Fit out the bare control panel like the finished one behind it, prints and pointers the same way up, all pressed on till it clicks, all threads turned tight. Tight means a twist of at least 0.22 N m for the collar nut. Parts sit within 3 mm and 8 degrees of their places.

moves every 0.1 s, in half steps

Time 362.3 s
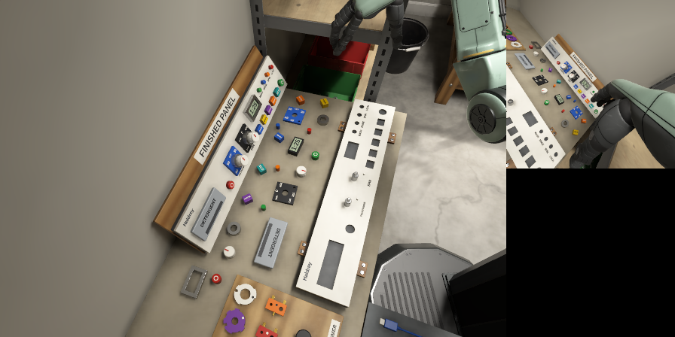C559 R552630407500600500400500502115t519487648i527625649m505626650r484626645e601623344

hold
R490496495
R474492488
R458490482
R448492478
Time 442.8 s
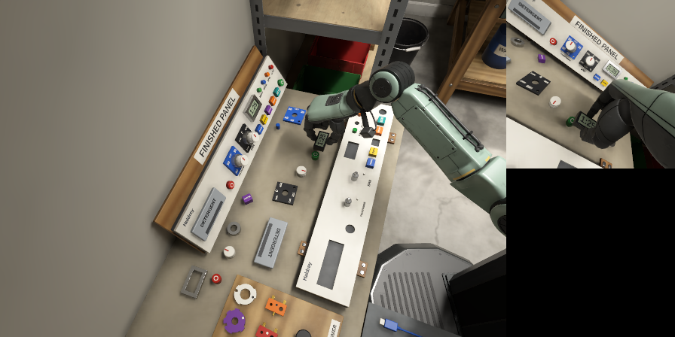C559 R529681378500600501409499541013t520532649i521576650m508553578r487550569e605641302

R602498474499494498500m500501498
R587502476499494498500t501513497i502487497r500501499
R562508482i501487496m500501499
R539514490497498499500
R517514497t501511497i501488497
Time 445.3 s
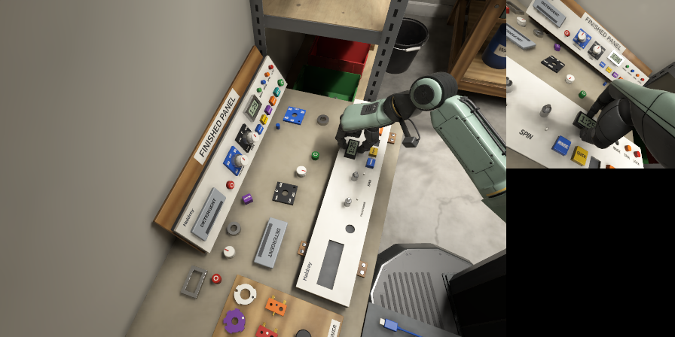C559 R547686373500600501408500539014t520532649i521576650m508554576r487551568e615643290

Rt501510498i501490498
Rt500503499i500497499
Rt500499500i500500499
Ri500501500
Rt500499500
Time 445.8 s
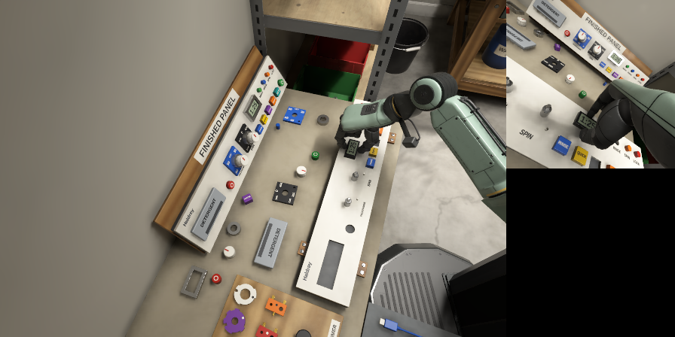C559 R546686373500600501408500539016t520531649i521578650m508554576r487551568e615643290

Rt500499500i500501500
Rt500497500i500503500
Rt500495500i499507499m500499503r500499503
Rt500497500i499508500m500499507r500498507
Rt500499500m500500507r500497508
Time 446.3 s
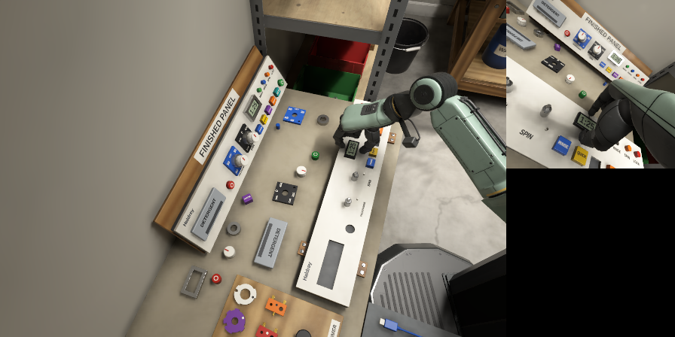C559 R547686373500600501408500539024t519526649i520585650m508553581r487550573e615643290

Rt500502500i500501500m500500507r500498507
Ri500498500m500500503r500499505
Rm499500503
R500496500m499500503r500500502
R500494500
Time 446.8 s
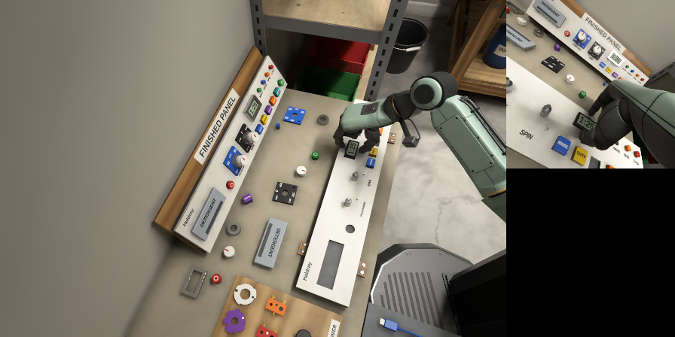C559 R546685373500600501408500539021t520528649i520585650m508553587r487548579e615643290

R500492500m500500503
R496488498i500499500
R483484492503494498500t500505499i500495499m500500501r500500499
R465484482510488496500t500501500i500498500m500500501r500501500
R436490467517480494500
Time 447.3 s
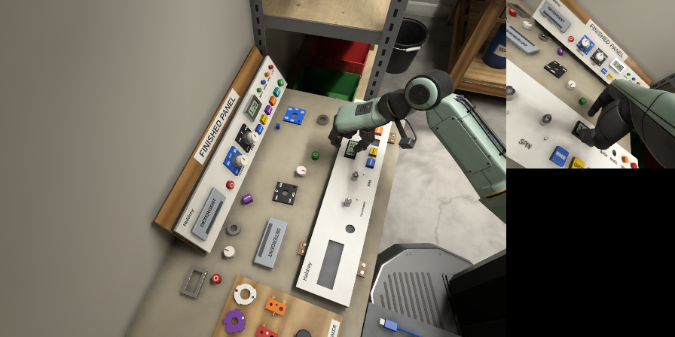C559 R541682370502600506406500533018t520530649i520582650m508552589r487549579e615643291

R413496453523472492500r500500501
R400500447527468495500
R396502445528466496500
R396502445529466498500
R398500447531464500500
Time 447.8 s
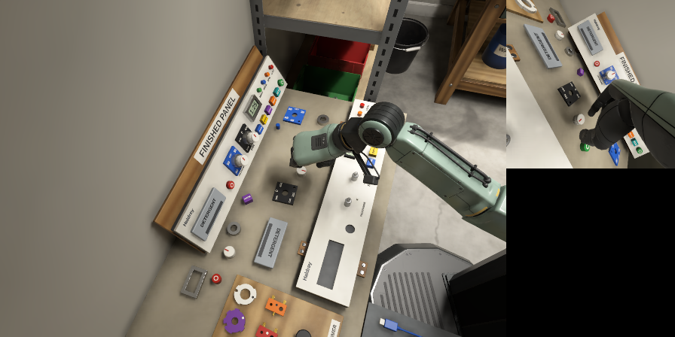C559 R513682357501594533400501502019t519529649i520583650m508552589r487548580e611643291

R399502445530464502500
R398504444529464505500
R399504445529464508500
R403508448529466508500
R412512454525468510500
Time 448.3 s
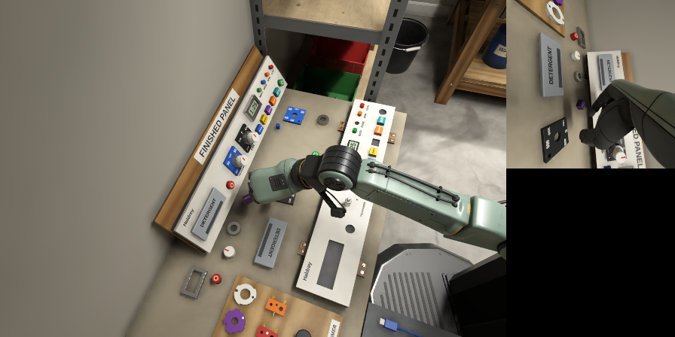C559 R485683343483581556405501470019t519529649i520583650m508552589r487548580e602642292

R425518460521472510500
R451524474514482508500
R475528487508490505500
R491520496
R497512499
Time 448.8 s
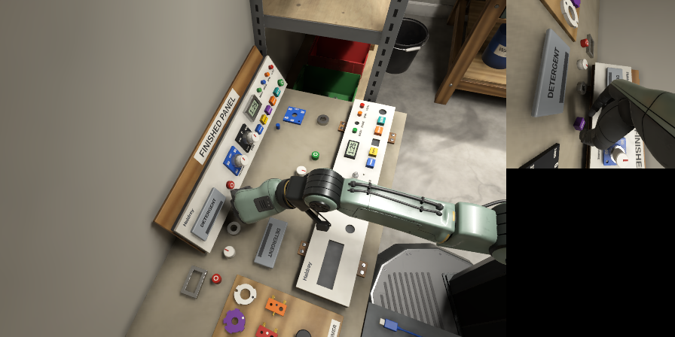C559 R474688338473574561409500459019t519529649i520583650m508552589r487548580e598641292

hold
hold
hold
R496512509500498500500
R494524516
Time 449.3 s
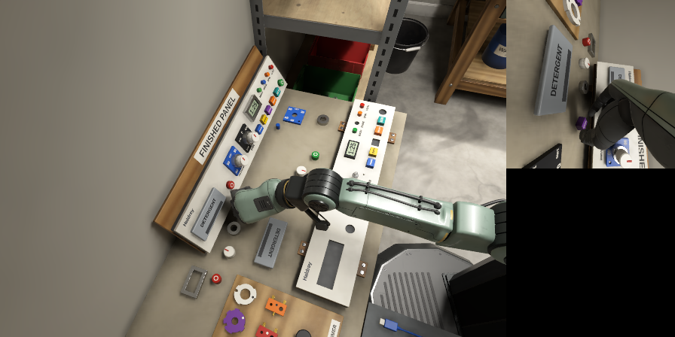C559 R474690339472574561409500458019t519529649i520583650m508552589r487548580e597641292

R494522513
R497514507t500503500i500497500
R499506503t500506500i501494500
Ri501494500
Rt500505500i501494500
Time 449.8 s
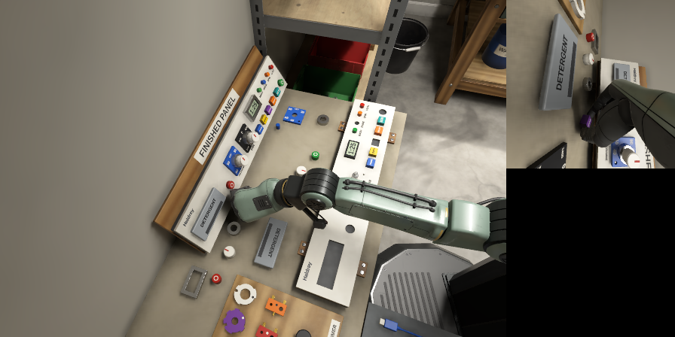C559 R473693341472574561409500458011t520535649i521577650m508552589r487548580e596641293

Rt500504500i500495500
Rt500502500i500498500
Rt500504499i500495499m500500499r500500499
Rt501508497i501492497m500500496r500500496
Rt501510497i502489497
R501496497m500500496r500500496
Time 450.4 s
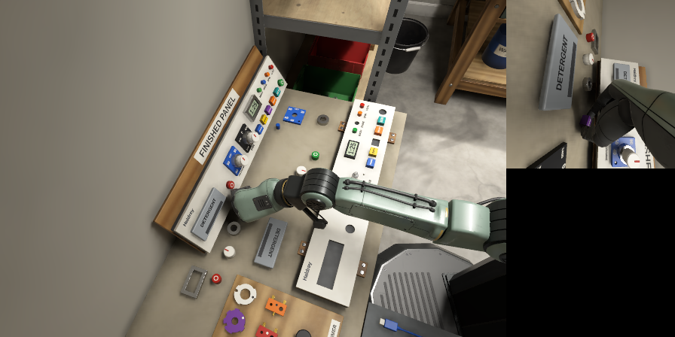C559 R473693341472574561409500458008t520536648i521575650m508553586r487548577e596641293

R502490496t501511497m500500496r500500497
R505482490i501490497m500500496r500500497
R508474486m500500496r500500497
R511472498500506500500t501510498m500500496r500501497
R515476516500516500500
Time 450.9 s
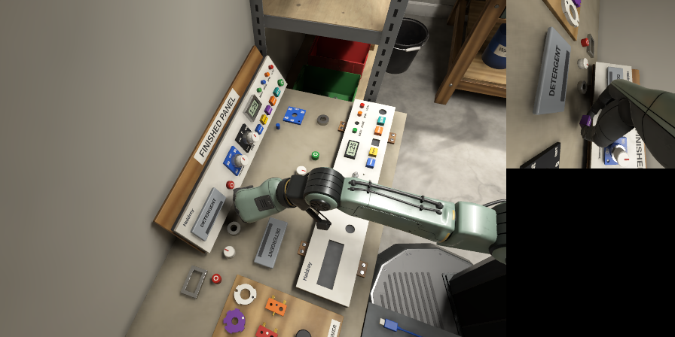C559 R475687339473574561409500459008t520537648i521575650m508553580r487549572e598641292

R526486533500528500500m500500497r500501497
R536494546500538500500m500501497r500501497
R543498553500544500500
R547498560502548499500
R552500567502552499500r500502499
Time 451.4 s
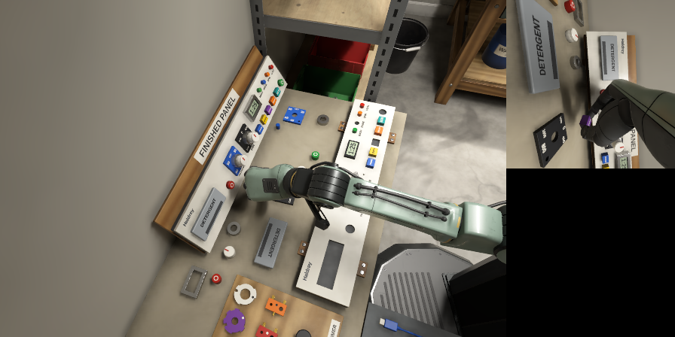C559 R486685352496575566400500494009t520536649i521574650m508554576r487550568e600641292

R555500572502556499500
R558500577502560499500
R560500580502564499500
R561500582502564499500
R560502583502562499500
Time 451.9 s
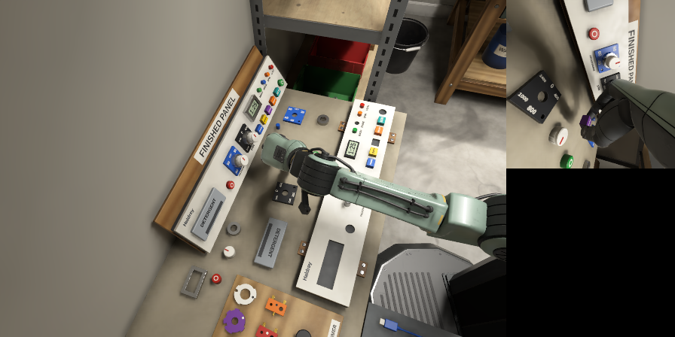C559 R502686371529575560410500544009t520536649i521574650m508554576r487552568e593640295

R555506576502556499500
R549512566502548499500
R536520546501534497500
R520526525499520498500
R506522510
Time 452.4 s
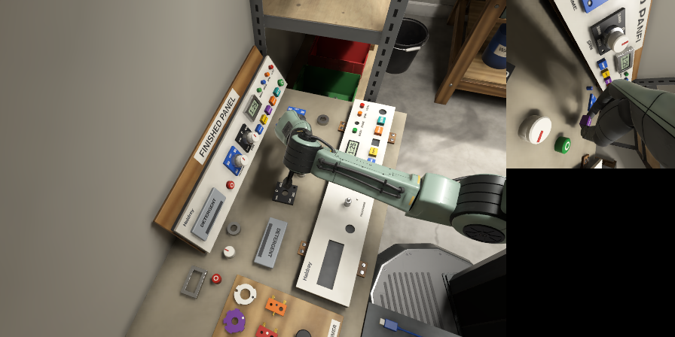C559 R516689387552574542437500578009t520536649i521574650m508554576r487552568e584636303

R501514502502502499500
R500508500
R500508500
R500506500
hold
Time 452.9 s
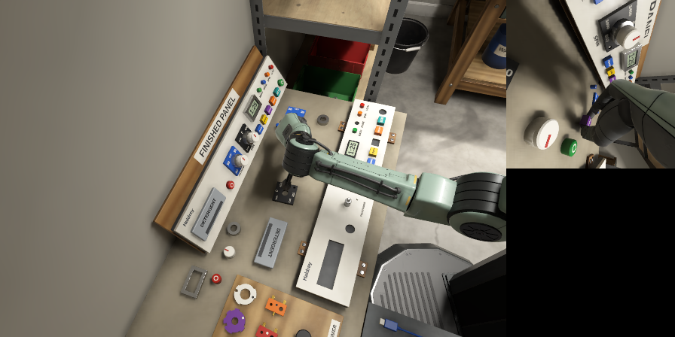C559 R516693388553574541439500579009t520536649i521574650m508554576r487552568e583635303

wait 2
Rt501505499i501495499
Rt500501500i500499500
Rt500499500i500501500
hold
Rt500499500i500501500
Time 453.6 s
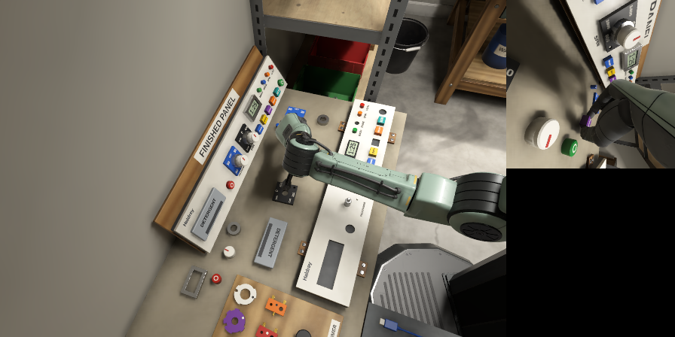C559 R516693388553574541439500579012t519535649i521576650m508554576r487552568e583636303

Rt500499500i500501500
Rt500496500i499504500
hold
Rt500498500m500498503r500498504
Rm500500505r500499506
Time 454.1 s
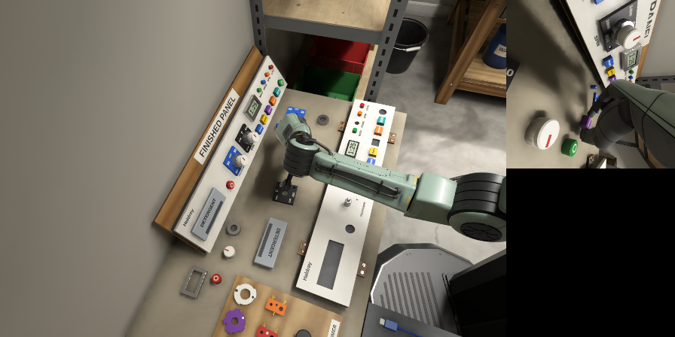C559 R516693388553574541439500579016t519531649i520580650m508552578r487551570e583636303

Rm500497507r500499506
Rm500500508r500499506
Rr500498505
Rm500502504r500498505
R500498500m500500503
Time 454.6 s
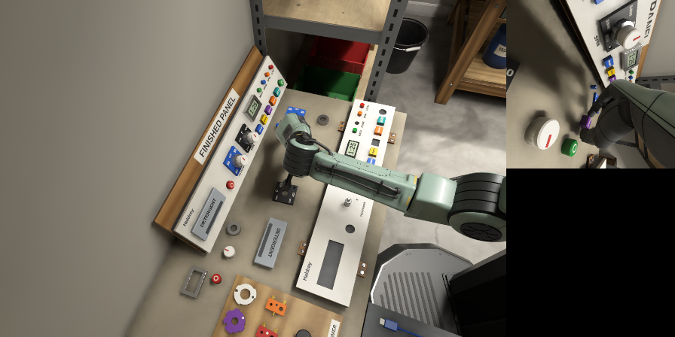C559 R516693388553574541439500579017t519531649i520581651m508552587r487548579e583636303

R500496500m500500503
R500494500
R500490500
R500480500498498501500
R502470499498492504500
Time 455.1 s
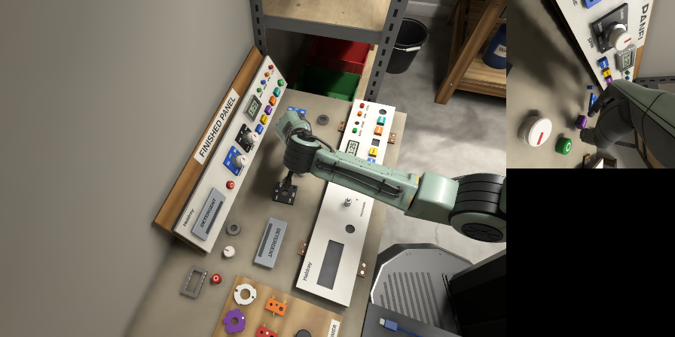C559 R516689388552575542437500578016t519531649i520581651m508552590r487548580e584636303

R504472500494482506500
R508480497489468509500
R508486497487460513500
R509492499485460514500
R507494503484462512500
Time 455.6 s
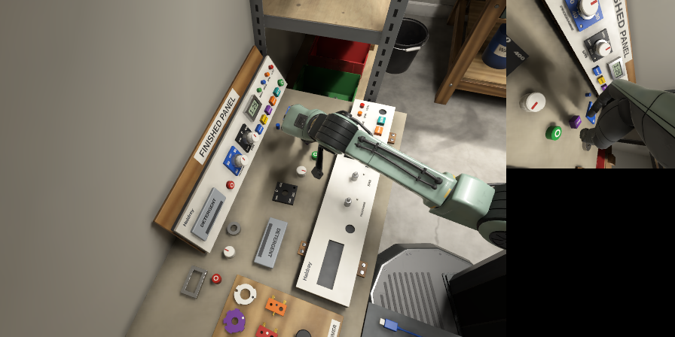C559 R517685387529584546416500554016t519531649i520581651m508552590r487548580e597640299

R504498502485464510500
R504500502485466507500
R506500501484466505500
R507498503484464505500
R505498504482464505500
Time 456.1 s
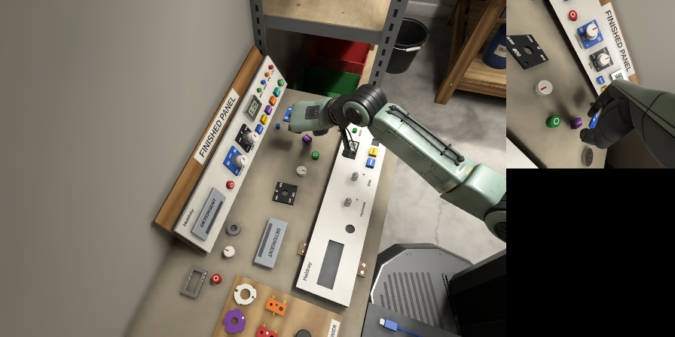C559 R517685388509592539402500522016t519531649i520581651m508552590r487548580e602641301

R505500504481462503500
R503500505479456501500
R502500506477452501500
R502498506475450497500
R502498506472448494500
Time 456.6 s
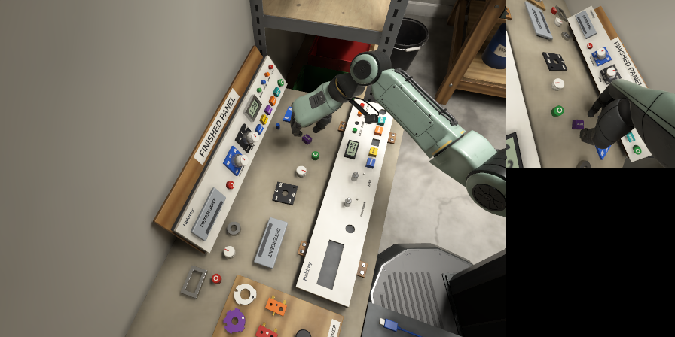C559 R518685388496598520403500477016t519531649i520581651m508552590r487548580e597637315

R499500506473448491500
R499502506477452491500
R499502503480458491500
R498504501485468491500
R498510501491480494500
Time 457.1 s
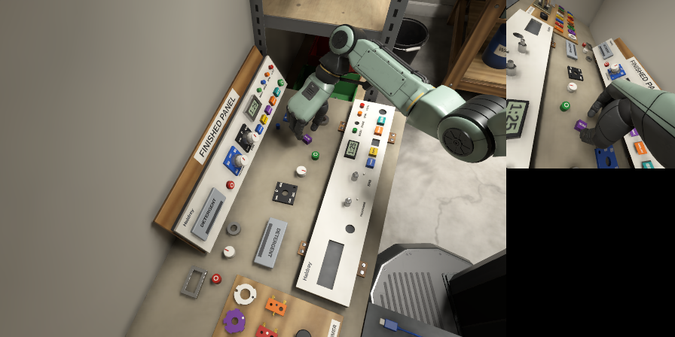C559 R517686389498600502418500443016t519531649i520581651m508552590r487548580e586624336

R500512500495490496500
R502510499
R502506499
hold
hold
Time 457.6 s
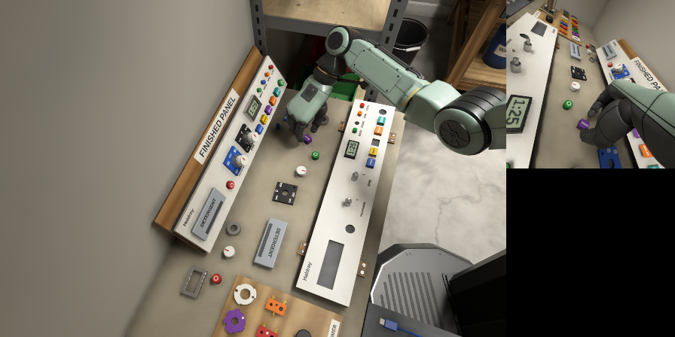C559 R517688388500600500420500439016t519531649i520581651m508552590r487548580e584621339

R500512500500498500500
R498524501
R498522501
R500514500t500503500i500496500
Rt500506500i501493500
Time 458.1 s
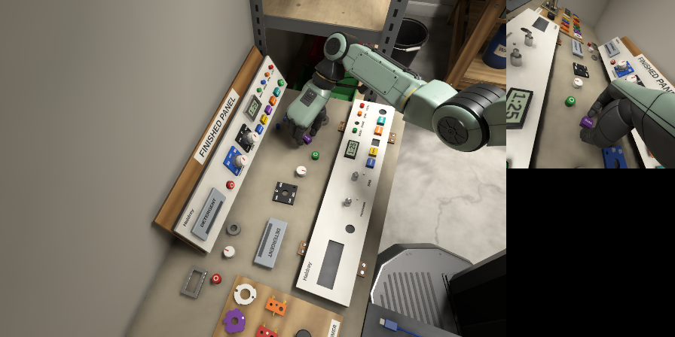C559 R517693389500600499421500439014t519533649i520579651m508552590r487548580e583620340

Rt500506500i501493500
Rt500505500i501494500
Rt500505500
Rt500502499i500496499
Rt501506498i501493498m500500498r500500498
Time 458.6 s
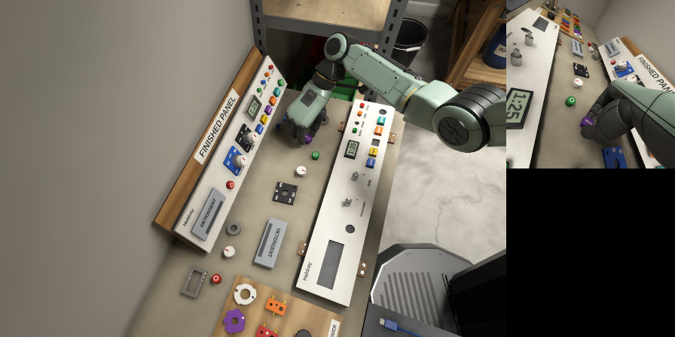C559 R517692389500600500421500439007t519537649i521573651m508552590r487548580e584620340

Rt501509497i502489496m500499496r500500496
Rt501511497
R500496500t501511497i502489497m500500496r500500496
R500490500m500500496r500500497
R504474500500502500500i501489497m500500496r500500497
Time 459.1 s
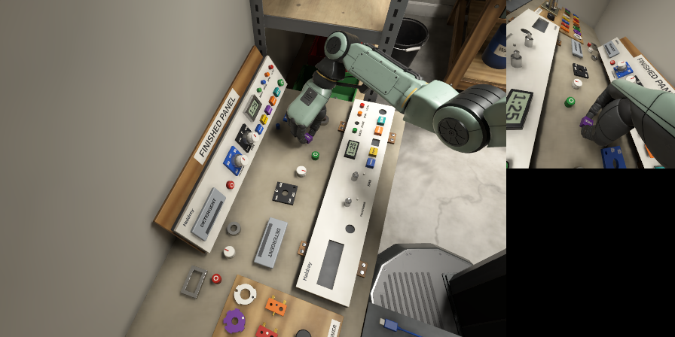C559 R518691389500600500421500439005t519538648i522572651m508552583r487548574e584621340

R511458498500506500500m500500496r500501497
R525454494500516500500
R539456490500524500500m500500496r500501497
R554466487500532500500
R566480484500540500500m500501497r500501497
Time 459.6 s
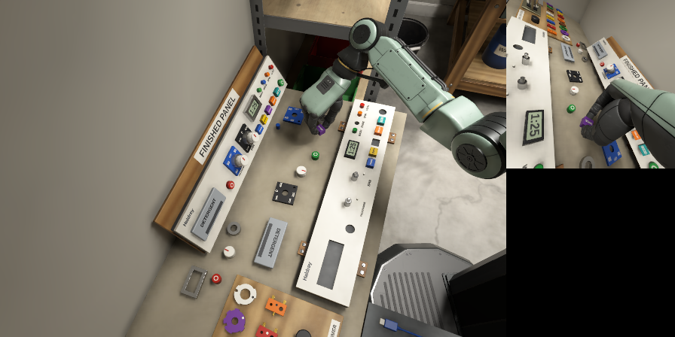C559 R528680386500600501409500458005t519538649i521572650m508552578r487550569e593629331

R574490482500548500500
R584496480497556499500
R593500479497560499500m500501499r500502499
R595502478500560500500
R590504478500558500500
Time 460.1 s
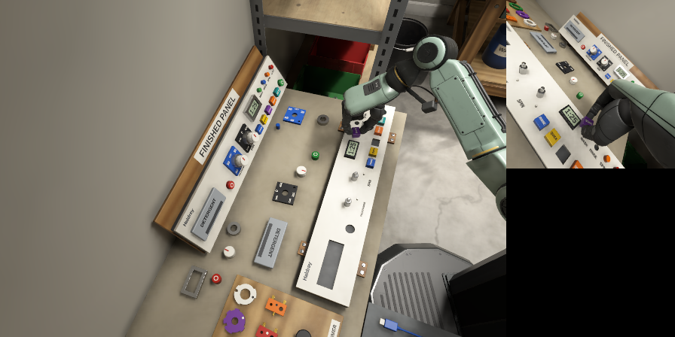C559 R552679381499600500401499510006t519538649i521572650m508554576r487552567e610641307

R580508480499552498500
R564514485501540497500
R542522492501526497500
R521524496499514498500
R509518499499506498500
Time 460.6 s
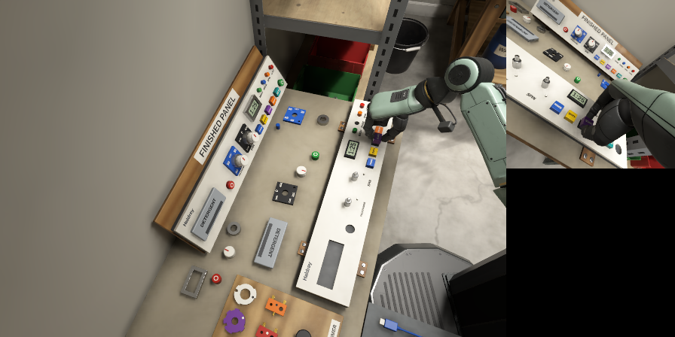C559 R564682378500600500407500537006t519538649i521572650m508554576r487552567e616643291

R502510499
hold
hold
hold
R498500501501504502500
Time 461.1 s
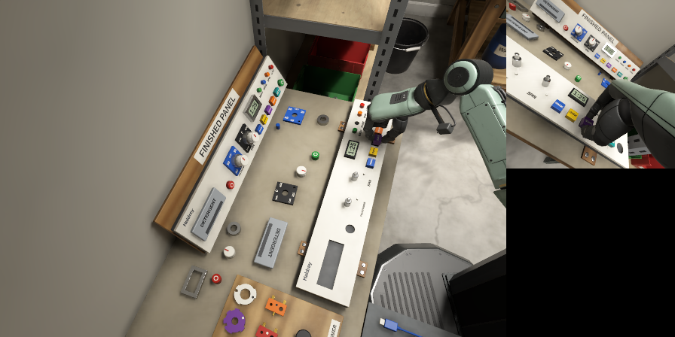C559 R564684378500600500408500538006t519538649i521572650m508554576r487552567e616643290

R499500503499508503500
R498500501
R500502500
R500504500501500502500
R500504500
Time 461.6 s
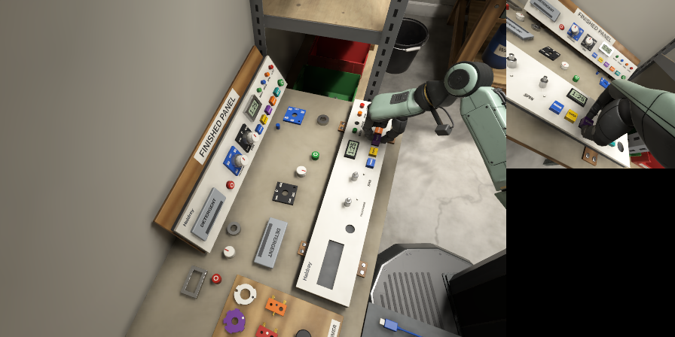C559 R564684378498600500409498541006t519538649i521572650m508554576r487552567e617643289

R500504500
R500504500
R500504500
R500506500
hold
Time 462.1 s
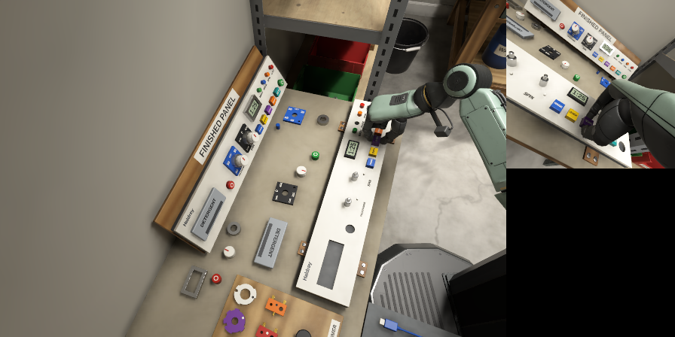C559 R564686378498600500409498541006t519538649i521572650m508554576r487552567e617643289

hold
hold
Rt501505499i501495499
Rt501500500i500499500
Rt500499500i500501500
hold
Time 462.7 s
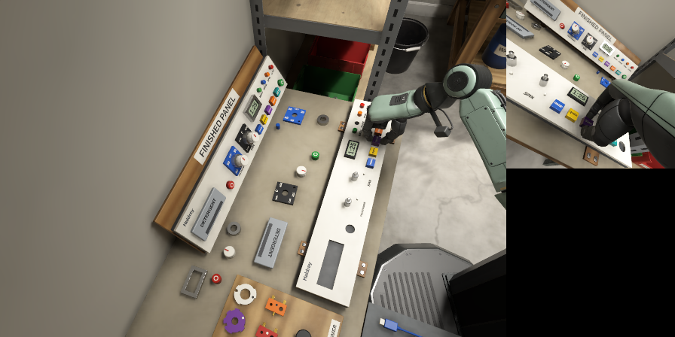C559 R564686378498600500409498541008t520536649i521573651m508554576r487552567e617643289

Rt500499500i500501500
Ri500501500
Rt500495500i499505500m500500501r500500501
Rt500496500i499507499m500501504r500498505
Rt500498500i499504499m500500506r500498506
Rm500496507r500499506
